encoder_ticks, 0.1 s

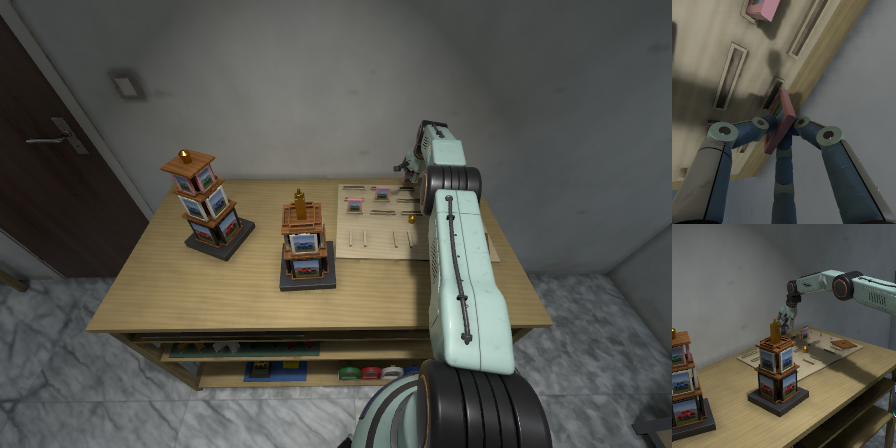R joints 44 75 29 8 47 -10, 594 -560 107, 35 -26 -90, 72 -54 44, 4, tips 0 -17 147, 6 3 146, -4 3 146. Torso joints 312. Base. Head -34 47. Camera 35 166 764, 56 -38 -74, -56 -83 0
2545,2899,2376,2142,2587,1931,4,0,-17,147,6,3,146,-4,3,146,312,0,0,2048,1661,2586

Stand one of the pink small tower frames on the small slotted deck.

2545,2899,2374,2142,2587,1931,7,0,-1,139,-14,-7,132,16,-9,130,312,0,0,2048,1662,2586
